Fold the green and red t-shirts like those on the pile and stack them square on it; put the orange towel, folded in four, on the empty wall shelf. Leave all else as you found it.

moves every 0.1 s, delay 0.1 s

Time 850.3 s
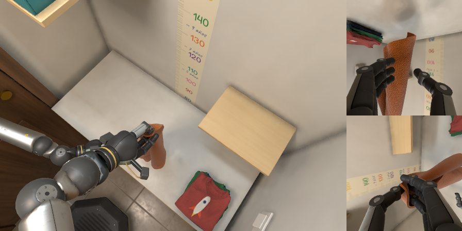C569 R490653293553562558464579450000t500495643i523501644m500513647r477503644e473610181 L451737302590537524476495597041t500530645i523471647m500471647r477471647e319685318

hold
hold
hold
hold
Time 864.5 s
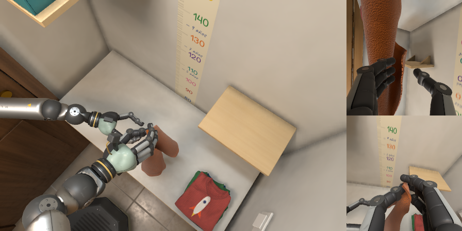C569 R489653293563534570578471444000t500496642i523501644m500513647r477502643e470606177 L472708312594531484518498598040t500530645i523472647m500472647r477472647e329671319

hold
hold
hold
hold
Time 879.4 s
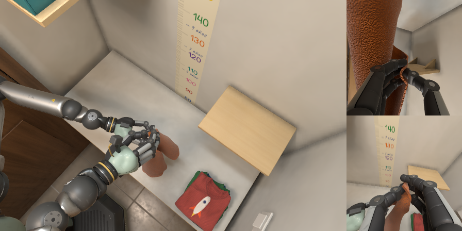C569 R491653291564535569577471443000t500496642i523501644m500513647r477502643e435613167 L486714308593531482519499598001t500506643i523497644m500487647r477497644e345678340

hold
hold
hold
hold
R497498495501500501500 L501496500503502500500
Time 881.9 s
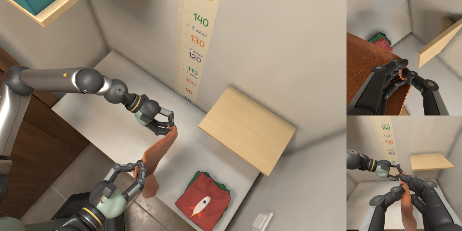C569 R482656267554541574581501441000t500496642i523501644m500513647r477502644e442613140 L505690310573562472568440542000t500503643i523499644m500486648r477500644e380662339

R496507489502500504500 L508487497513509501500
R495507489502500504500 L508488496513508502500
R495508490502500505500 L508488496513508502500
R496509490502500505500 L507488496513508502500
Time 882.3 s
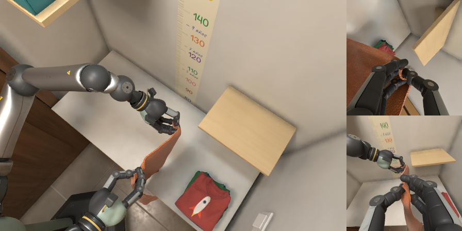C569 R480659263552542575580507441000t500496642i523501644m500513647r477502644e444615135 L508685309568569475574435520000t500503643i523499644m500486648r477499644e388655335

R496510490502500504500 L507488496513508501500
R497510491502500504500 L507488495512508501500
R497510491502500504500 L506488494512508502500
R497511491502500504500 L506489494513508502500
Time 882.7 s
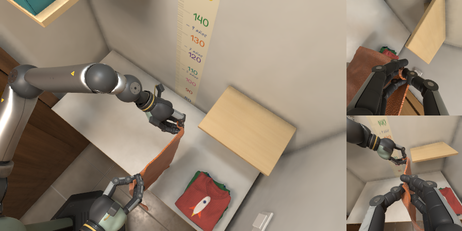C569 R479664260549543576579515441000t500496642i523501644m500513647r477503644e446618131 L512680308563575480576435497000t500503642i523499644m500486648r477499644e396648330

R497511491502500504500e504506494 L506489493513509501500
R497512492502500504500 L506488493513509501500
R497511493502500504500 L505489494512508502500
R498509494501500503500 L504490494510506501500e511483484
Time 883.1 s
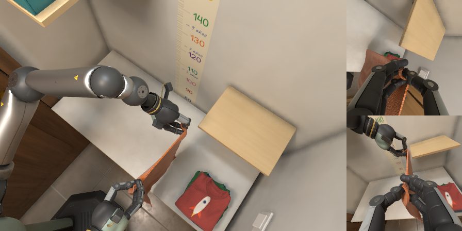C569 R479670257546543577578521441000t500496642i523501644m500513647r477503644e448621127 L515676306559580487576440475000t500503642i523499644m500486648r477499644e403640323

R498506495501500502500 L503493495508504500500e506486488
R497503497 L500495498504502500500
R498501498
L499499500
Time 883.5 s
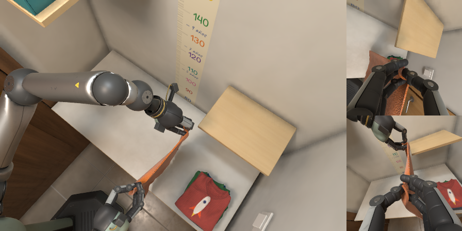C569 R479673255545543578577525442000t500496642i523501644m500513648r477503644e450623126 L517673304557582492575445463000t500503642i523499644m500486648r477499644e405635319

hold
hold
L499499498
hold
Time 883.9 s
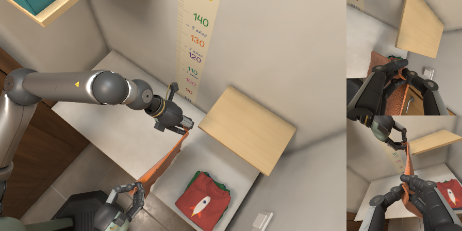C569 R479673255545544578577525442000t500496642i523501644m500513648r477503644e450623125 L517673305557582492575445463000t500503642i523499644m500486648r477499644e405635319

hold
hold
hold
hold
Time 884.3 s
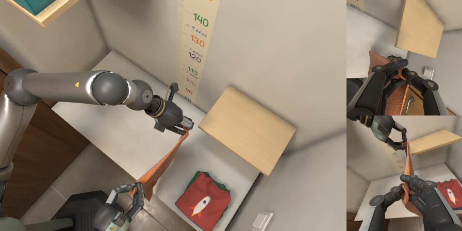C569 R479673255545543578577525442000t500496642i523501644m500513648r477503644e450623125 L516673305557582492575445463000t500503642i523499644m500486648r477499644e405635319

hold
hold
hold
hold
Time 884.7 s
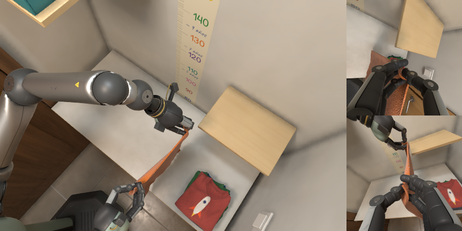C569 R479673255545544578577525442000t500496642i523501644m500513648r477503644e450623125 L517673305557582492575445463000t500503642i523499644m500486648r477499644e405635319

hold
hold
hold
hold
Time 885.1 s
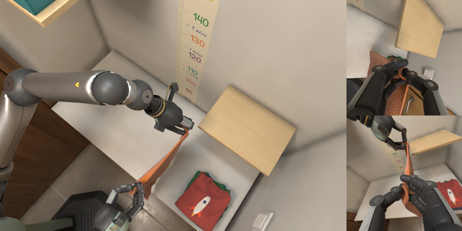C569 R479673255545544578577525442000t500496642i523501644m500513648r477503644e450623125 L517673305557582492575445463000t500503642i523499644m500486648r477499644e405635319

hold
hold
hold
hold
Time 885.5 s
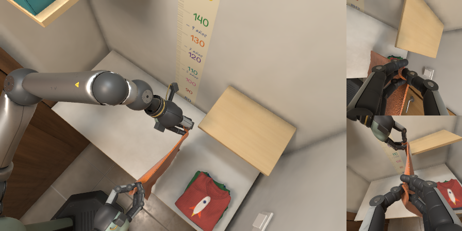C569 R479673255545544578577525442000t500496642i523501644m500513648r477503644e450623125 L516673305557582492575445463000t500503642i523499644m500486648r477499644e405635319

hold
hold
hold
hold
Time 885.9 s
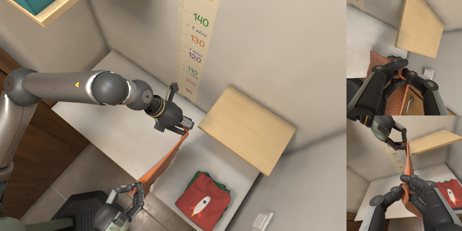C569 R479673255545544578577525442000t500496642i523501644m500513648r477503644e450623125 L517673305557582492575445463000t500503642i523499644m500486648r477499644e405635319

hold
hold
hold
hold
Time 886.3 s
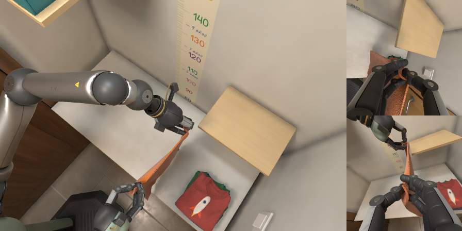C569 R479673255545544578577525442000t500496642i523501644m500513648r477503644e450623125 L517673305557582492575445463000t500503642i523499644m500486648r477499644e405635319

R496503499500500501500 L497504500500500500500
R494508501501499502500 L495509502501501500500
R491514504501498503500 L492514505502502499500
R489517506502497504500 L490517507502502499500
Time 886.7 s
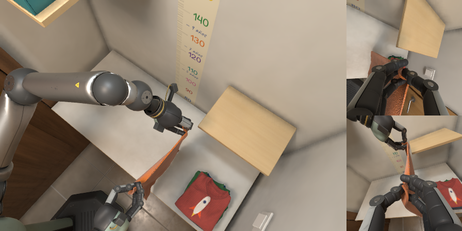C569 R478675256544544578577526442000t500496642i523501644m500513648r477503644e451624126 L516675305556582492574445462000t500503642i523499644m500486648r477499644e404636320

R488518507502497504500 L488518508501502500500
R487518507502497504500 L487518509501502501500
R486516508502497504500 L486516509502502501500
R484515508502496505500 L485516509502502501500
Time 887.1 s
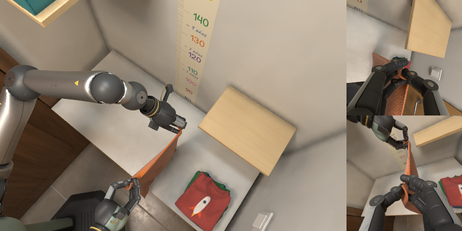C569 R473683260538544581578532446000t500496642i523501644m500513648r477503644e454630128 L511683309556582492573446458000t500503642i523499644m500486648r477499644e400641325

R483515509502496505500 L484515510501501501500
R483514510502497504500 L484515511501501501500
R484514510501497504500 L484514512501502502500
R483515510501497505500e506510511 L484515512501502502500
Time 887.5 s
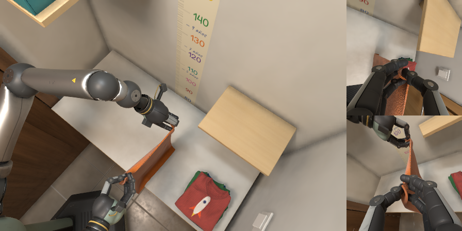C569 R467690264532544584578539451000t500496642i523501644m500513648r477503644e458635132 L505689313555583492572448454000t500503642i523499644m500486648r477499644e394645330

R483515509502497504500e506511512 L485515511501501501500
R484515509502497504500 L485514510502501501500
R484516509501497504500 L484515510
R484516509501497504500 L485516510501500501500
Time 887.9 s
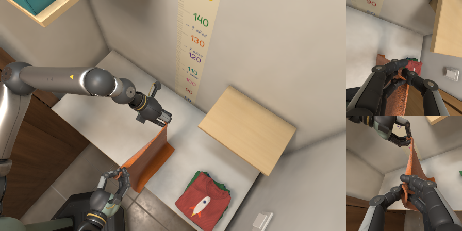C569 R461697269525544586577545455000t500496642i523501644m500513648r477503644e460639137 L499696319552585492572451451000t500503642i523499644m500486648r477499644e389649333

R485516509501498504500 L485516510501500502500
R485516509501498505500 L486516510501501502500
R485516508501498504500 L486516510501501501500
R485516508501498504500 L486516510501500501500
